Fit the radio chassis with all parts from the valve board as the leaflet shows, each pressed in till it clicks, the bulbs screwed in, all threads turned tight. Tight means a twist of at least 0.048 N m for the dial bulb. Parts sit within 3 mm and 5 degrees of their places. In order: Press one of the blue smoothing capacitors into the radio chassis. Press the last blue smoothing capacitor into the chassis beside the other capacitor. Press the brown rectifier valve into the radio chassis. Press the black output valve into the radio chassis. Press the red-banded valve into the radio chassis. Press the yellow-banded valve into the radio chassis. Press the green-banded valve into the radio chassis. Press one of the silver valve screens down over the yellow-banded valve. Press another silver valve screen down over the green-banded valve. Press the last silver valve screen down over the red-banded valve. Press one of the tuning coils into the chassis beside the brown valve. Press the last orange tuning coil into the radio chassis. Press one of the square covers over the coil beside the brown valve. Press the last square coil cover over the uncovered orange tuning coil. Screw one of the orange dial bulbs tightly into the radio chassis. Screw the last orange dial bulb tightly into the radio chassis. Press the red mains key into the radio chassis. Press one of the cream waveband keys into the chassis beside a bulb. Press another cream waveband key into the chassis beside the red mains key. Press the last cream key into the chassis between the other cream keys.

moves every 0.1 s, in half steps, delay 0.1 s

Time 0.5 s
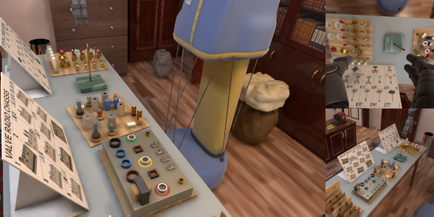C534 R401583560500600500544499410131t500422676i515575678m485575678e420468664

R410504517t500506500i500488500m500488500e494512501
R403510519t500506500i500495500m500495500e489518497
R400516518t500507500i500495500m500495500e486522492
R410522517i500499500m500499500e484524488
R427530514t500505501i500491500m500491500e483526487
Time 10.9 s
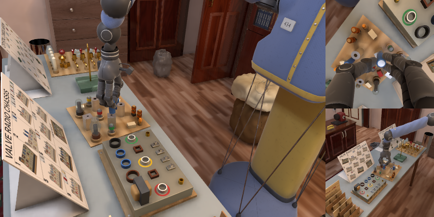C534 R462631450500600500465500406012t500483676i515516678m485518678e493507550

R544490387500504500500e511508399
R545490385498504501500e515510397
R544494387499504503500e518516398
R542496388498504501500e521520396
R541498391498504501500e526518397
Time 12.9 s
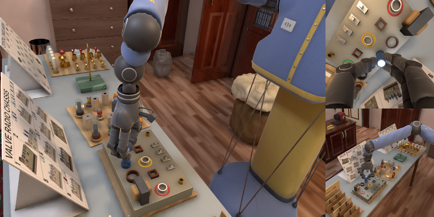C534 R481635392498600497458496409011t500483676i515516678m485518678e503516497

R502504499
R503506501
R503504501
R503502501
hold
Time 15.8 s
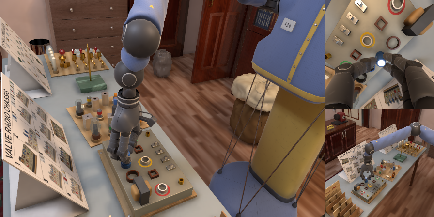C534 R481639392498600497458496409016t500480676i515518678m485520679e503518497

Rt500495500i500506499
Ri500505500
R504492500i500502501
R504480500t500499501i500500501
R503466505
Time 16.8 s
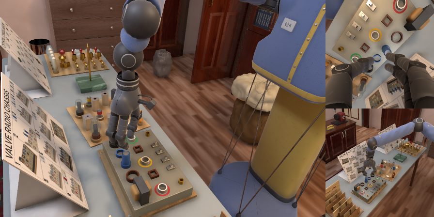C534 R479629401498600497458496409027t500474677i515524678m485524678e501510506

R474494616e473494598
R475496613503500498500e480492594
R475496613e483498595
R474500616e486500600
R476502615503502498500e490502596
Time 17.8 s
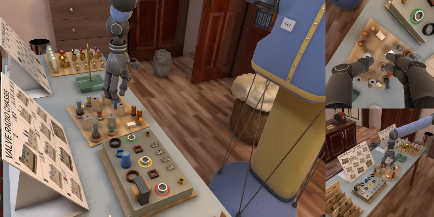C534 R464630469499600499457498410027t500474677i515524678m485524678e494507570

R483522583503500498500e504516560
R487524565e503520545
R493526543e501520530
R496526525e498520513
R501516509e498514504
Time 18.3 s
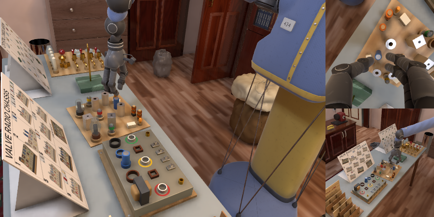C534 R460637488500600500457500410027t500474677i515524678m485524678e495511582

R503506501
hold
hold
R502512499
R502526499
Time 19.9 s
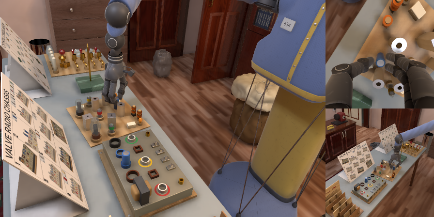C534 R460650488500600500457500410027t500475677i515524678m485524678e493518581

Rt500505500i500495500m500496500
Rt500505500i500495500m500494500
Rt500505500i500495500m500494500
Rt500500499i500495500m500499500
Rt500511495i500492496m500492496
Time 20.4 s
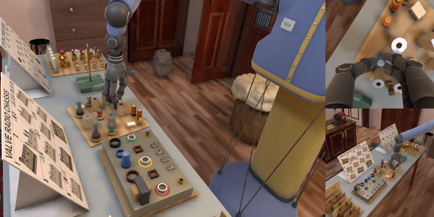C534 R460650488500600500457500410015t500480677i515517679m485519679e493518581

Rt500523489i500484493m500483492
Rt500532484i500478489m500476489
hold
R503490501t500529485e500498496
R503478501e502490499
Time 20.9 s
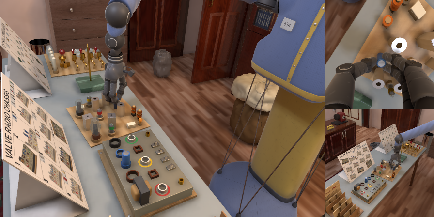C534 R459649488500600500457500410011t500483676i515515677m485518678e493517581

R503458498e504482502
R504440495e506476506
R507430475500502500500e504470486
R512430445e499468459
R518440411500504500500e495472427
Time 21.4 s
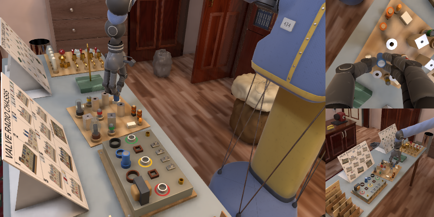C534 R460636485500600500456500410011t500483676i515515677m485518678e495511581

R524458389502506499500
R527472378
R526482377500504500500e495502390
R528490376500506500500e500504383
R528494376498506501500e503510385
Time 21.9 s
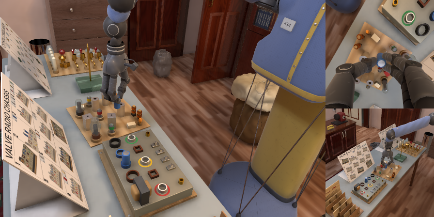C534 R467628450501600501452501412011t500483676i515515677m485518678e493506548

R528498376498506501500e508516385
R528500376e513518382
R528504380498504501500e517524384
R525506387499506503500e522522393
R522508405e522522409
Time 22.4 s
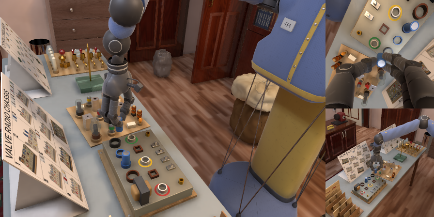C534 R472629419501600501448501415011t500483676i515515677m485518678e496509522

R518512423498502501500e519524425
R513516446498502501500
R508516470
R505514485
hold
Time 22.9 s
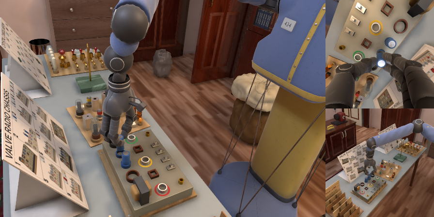C534 R475634403500600501446501416011t500483676i515515677m485518678e500515504

hold
hold
R505502501495500503500
R506508503492500507500
R504508502
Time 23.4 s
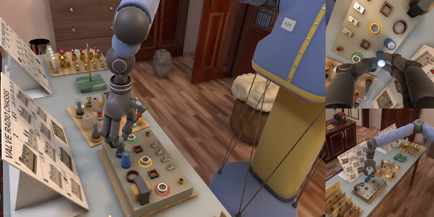C534 R476635403499600498446498416011t500483676i515515677m485518678e500515505

R502504499
R503504498
R504504500
R503504501
R503506501
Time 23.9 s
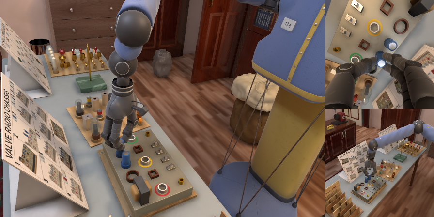C534 R476637403497600497446496416011t500483676i515515677m485518678e499517507

hold
hold
hold
R503504498
R502512499
R502514499
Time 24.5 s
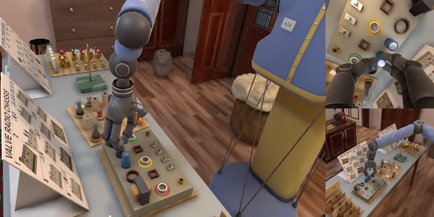C534 R476639403497600497446496416011t500483676i515515677m485518678e499518507

R502514499
R502520499
R502522499
R502522499500500500500
R502520499
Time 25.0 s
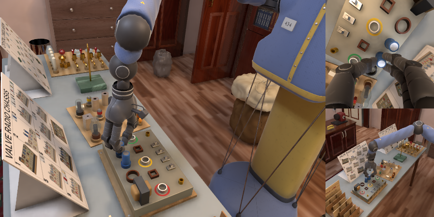C534 R476639403497600496446495416010t500483675i515515677m485518677e498519507

R502512499
R503504498
R503498498e502498496
R503494498e502496496
R503494498e501502497
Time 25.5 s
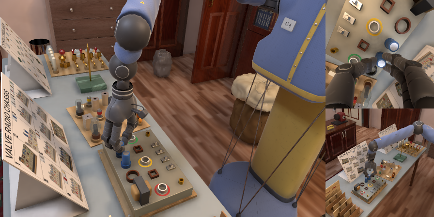C534 R476639403497600497446496416011t500483675i515515677m485518677e499518507

Re501502497
hold
R503494498
Rt500522490i500484493m500482493
Rt500508497i500494498m500494498
Rt500499500i500501500m500501500
Rt500498500i500502500m500502500
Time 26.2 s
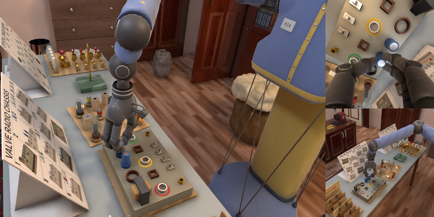C534 R476639403497600497446496416012t500482676i515516677m485518678e499517507

Rt500497500i500503500m500503500
Rt500497500i500504500m500504500
Rt500487500i500514500m500513500
Ri500514500
Rm500508500
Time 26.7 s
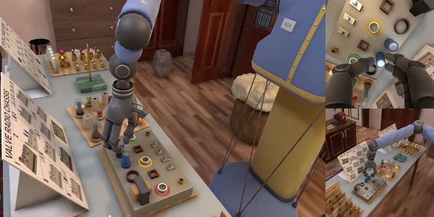C534 R476639403497600497446496416036t500470676i515528678m485530678e499517507

hold
R503496501
R503486501
R503474501
R498460504
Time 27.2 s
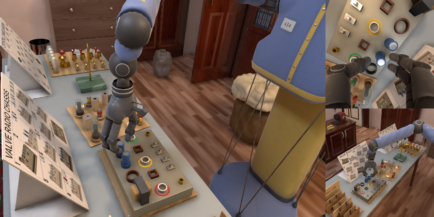C534 R476636403497600496446495416043t500467676i515532678m485532678e499516508

R489450513
R470456536502500499500
R448472558e490486535
R432486574503502498500e488492544
R429494577503502498500e488500544
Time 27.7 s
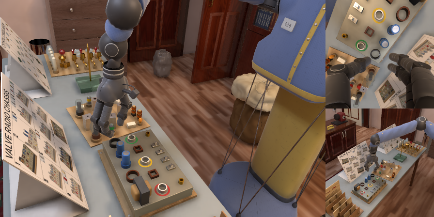C534 R467627413498600497446496416043t500467676i515532678m485532678e498511515

R434504574503500498500e489508536
R439508567503500498500e490512531
R452516553e490520519
R467526539502502499500e493520508
R484528521e495522496
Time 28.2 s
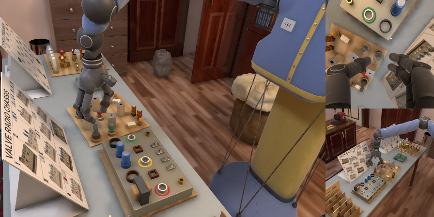C534 R449632432500600500445500416043t500467676i515532678m485532678e494512527

R496520505
R503510501501500502500
hold
hold
R502498499
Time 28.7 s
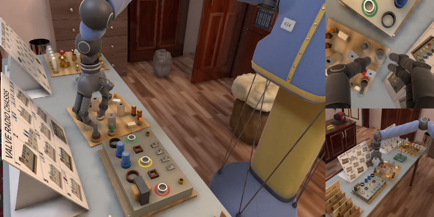C534 R449635433500600500445500416043t500467676i515532678m485532678e494514527

R502500499
R502512499
R503524501
R503530501
R503530501
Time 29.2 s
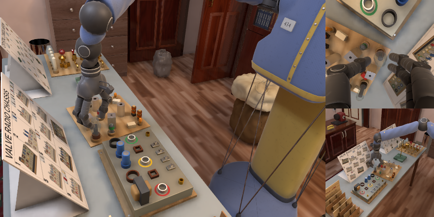C534 R448639433500600500445500416043t500467676i515532678m485532678e494516527

R502524499
R503518498
R504512500
hold
R502498499
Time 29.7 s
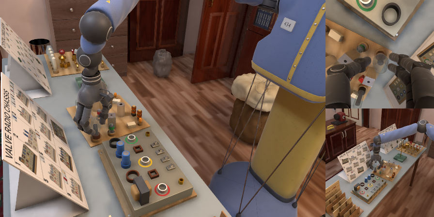C534 R448645433500600500445500416043t500467676i515532678m485532678e493521526

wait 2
Rt500503500i500497500m500496500
Rt500504500i500496500m500495500
Rm500495500
Rt500504501i500496501m500495500
Rt500504501i500496501m500495500
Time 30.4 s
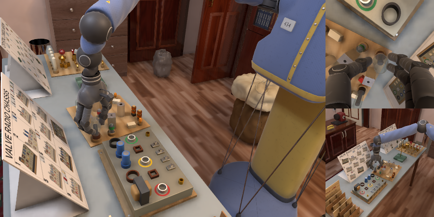C534 R448645433500600500445500416035t500470676i515529678m485528678e493521526

Rt500499500i500496500m500500499
Ri500499500
Rt500514495i500491497m500490497
Rt500526491i500484495m500482495
Rt500525491i500483494m500481495
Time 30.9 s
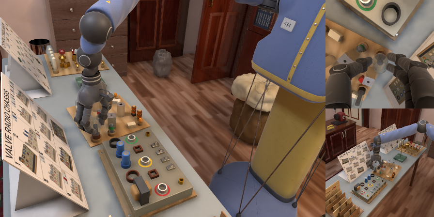C534 R448645433500600500445500416031t500473676i515526678m485526678e493521526

hold
R503486501t500522492m500481494
R504472500
R505454497i500483494
R508442493e507472492
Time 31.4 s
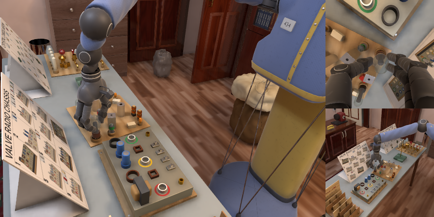C534 R449640433500600500445500416030t500473676i515526678m485526678e493518527

R519432477e511466482
R533428458e514466469
R548434438e518472451
R560440420e523476436
R566454414e528478424
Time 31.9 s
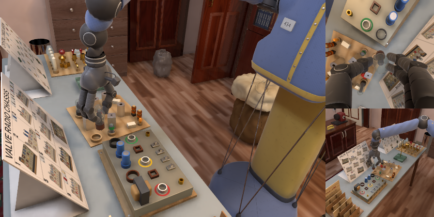C534 R458623420500600500445500416030t500473676i515526678m485526678e497508518

R568462410e537466416
R570470409e537476416
R570474409e534496418
R570484409500498500500e536506417
R567496411e537514416
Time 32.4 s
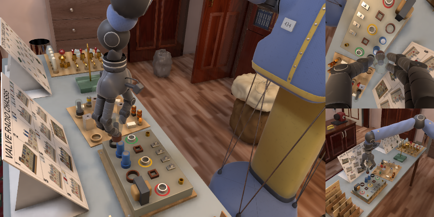C534 R476616394500600500446500416030t500473676i515526678m485526678e507502496

R562514419e534524423
R552530433e528532433
R536542459i500482494m500479493
R517546481
R507540496m500480493
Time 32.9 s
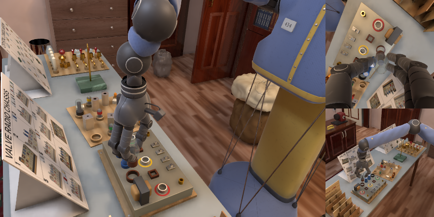C534 R487625379500600501446501416030t500473676i515526678m485526678e513509482

R503526501t500521492i500483494m500481493
R503512501
hold
hold
hold
R503500498498500501500
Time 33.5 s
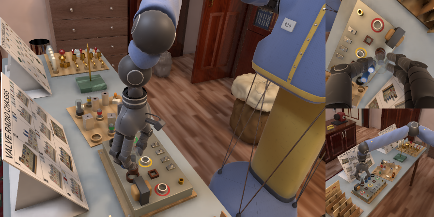C534 R488629379500600500446500416030t500473676i515526678m485526678e512512482

R504502500498500504500
R504504500
R502502499
R502504499
R503504501
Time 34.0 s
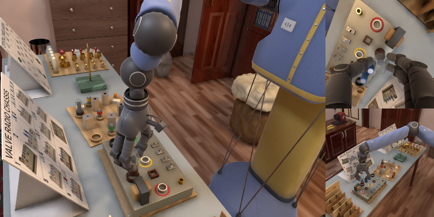C534 R488631379498600499446498416030t500473676i515526678m485526678e512512482

R504506500
R504506500
hold
R502498499
hold
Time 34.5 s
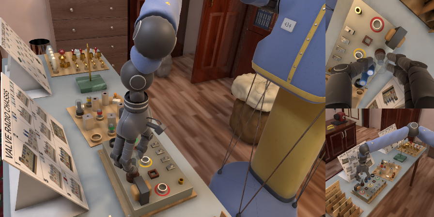C534 R488632379498600499446498416030t500473676i515526678m485526678e511513482

hold
R503506501
R503514501
R503518501
R503518501
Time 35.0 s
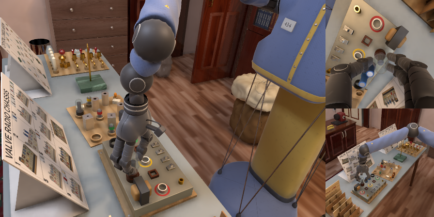C534 R488634379499600499446498416030t500473676i515526678m485526677e511515482

R504522500t500523492m500479493e503516489
R503526498t500527489i500480493
Rt500530487i500478492m500477492
Rt500531487i500477492m500476492
R503512498
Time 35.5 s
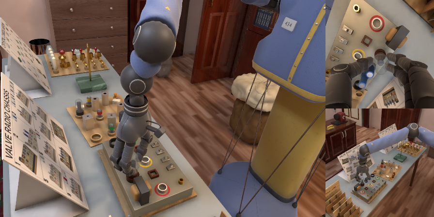C534 R488635379498600499446498416029t500474675i515525677m485526677e511515481

R503500498
R503494498
R504490500
R504490500
hold
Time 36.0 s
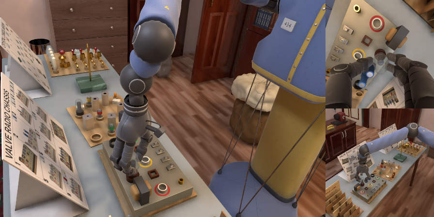C534 R488635379499600499446499416030t500473676i515525677m485526677e511515482

R503490498
hold
Rt500524491i500482494m500481494
Rt500508497i500494498m500493498
Rt500499500i500501500m500501500
Rt500498500i500502500m500502500
Rt500498500i500503500m500503500
Rt500498500i500504500m500503500
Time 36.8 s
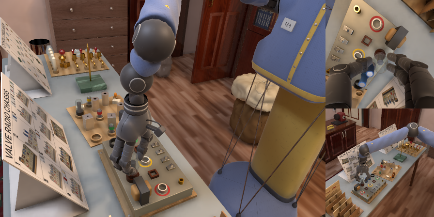C534 R488633379498600499446498416036t500470677i515528678m485529678e511514482

Ri500503500m500503500
hold
Rt500499500i500501500
Rt500498500i500501500
R503496501
R503484501i500501500
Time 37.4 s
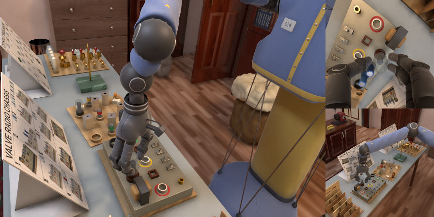C534 R488634379498600499446498416041t500468677i515531678m485531678e511514482

R503470501
R503452501
R500438504e508466502
R483442526
R463456556
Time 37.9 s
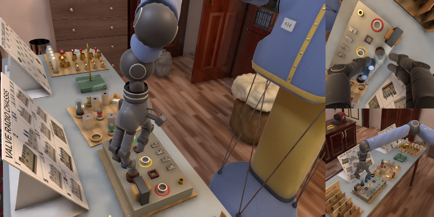C534 R487622380498600499446498416042t500467677i515532678m485532678e511506486

R443474581
R431490597e465492575
R429498601e468492576
R432500599502500499500e470500572
R433504596e473506569
